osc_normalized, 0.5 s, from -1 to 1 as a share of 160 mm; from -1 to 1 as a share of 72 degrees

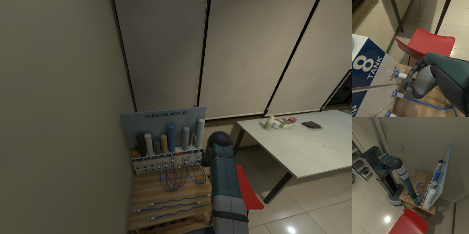R 630 -169 881, 60 43 -68, -2 -84 -54, 0, tips 18 35 106, 19 50 108, 7 45 62. Camera 24 156 1775, 83 -16 -54, -19 -98 0

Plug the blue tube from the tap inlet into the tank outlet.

[0.025, -0.004, 0.005, 0.000, 0.000, 0.000, 1.00, 0.000, 0.000, 0.000, 0.000, 0.000, 0.000, 0.000, 0.000, 0.000]
